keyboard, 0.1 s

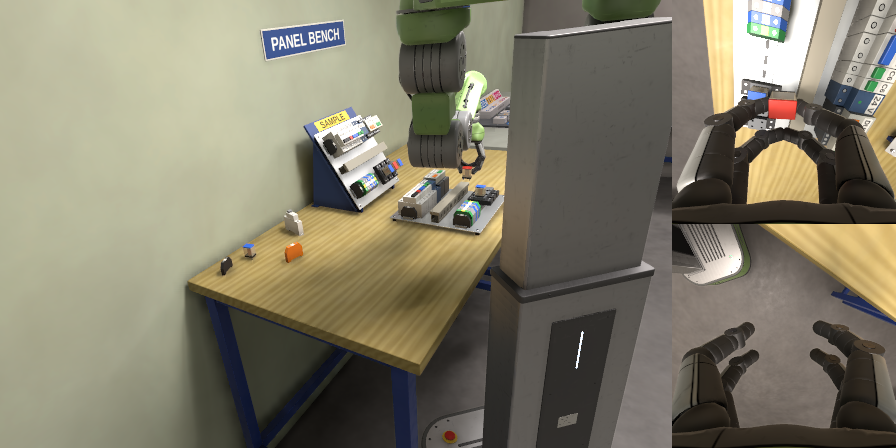R 701 484 1343, 0 100 0, 5 0 100, 64, tips 19 -40 146, 18 40 146, -18 40 146, -18 -40 146. L 377 476 1346, -1 100 -1, -91 0 41, 20, tips 18 16 145, 18 -20 146, -18 -4 140, -18 4 141. Base. Camera 614, -4 42 90, 99 10 0

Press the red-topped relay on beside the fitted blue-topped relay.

L> d17 f7 w5 e2 x15
